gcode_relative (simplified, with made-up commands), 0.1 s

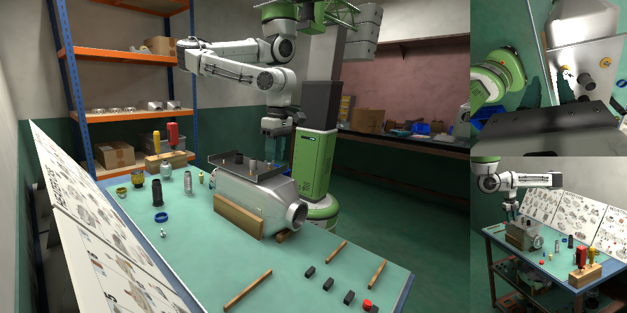R 591 220 195, 1 0 -100, 100 0 1, 33. Base. Camera 1144 631 407, -65 -70 -30, -74 68 2

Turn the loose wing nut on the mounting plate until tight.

G91 G1 X2.4 Y11.1 Z0.0 A0.0 B0.0 C0.0 S32.2
